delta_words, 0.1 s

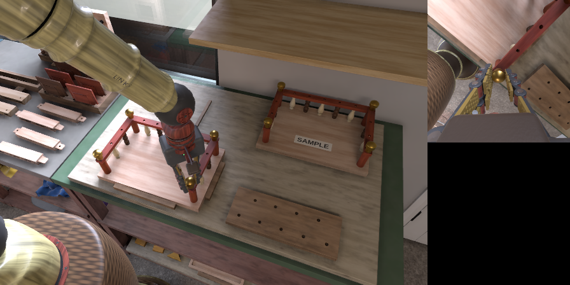R -96 672 423, 0 100 1, 92 0 40, 24. Camera 1623, -4 77 63, 100 5 0

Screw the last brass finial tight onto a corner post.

R down 2 cw 22 close 10
